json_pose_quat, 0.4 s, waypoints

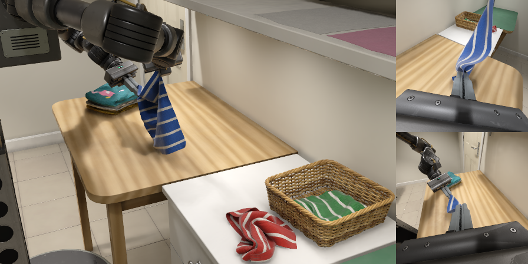R 413 -184 312, 20 86 -46, 98 -15 15, 2. L 392 -19 185, 39 -74 -54, -91 -39 -13, 2. Camera -36 -1467 691, 37 83 -40, 91 -42 -2
{"right": {"position": [0.413, -0.184, 0.312], "rotation": [0.286, -0.622, -0.586, -0.433], "gripper": 0.002}, "left": {"position": [0.392, -0.019, 0.185], "rotation": [0.216, 0.715, -0.510, 0.427], "gripper": 0.002}}

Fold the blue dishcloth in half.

{"right": {"position": [0.398, -0.199, 0.302], "rotation": [0.307, -0.613, -0.590, -0.427], "gripper": 0.000}, "left": {"position": [0.389, 0.016, 0.233], "rotation": [0.236, 0.679, -0.585, 0.376], "gripper": 0.000}}
